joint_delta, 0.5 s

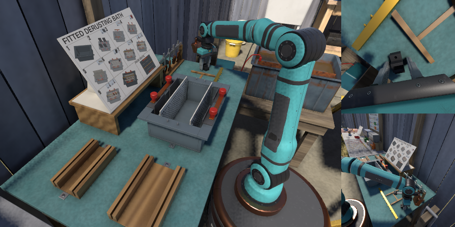R joints 34 5 100 0 75 -11, 594 -358 20, 0 0 -100, 39 92 0, 46. Base. Camera 165 759 639, 39 -65 -65, -86 -52 0

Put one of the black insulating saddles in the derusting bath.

R500501499500501500454 B500500500
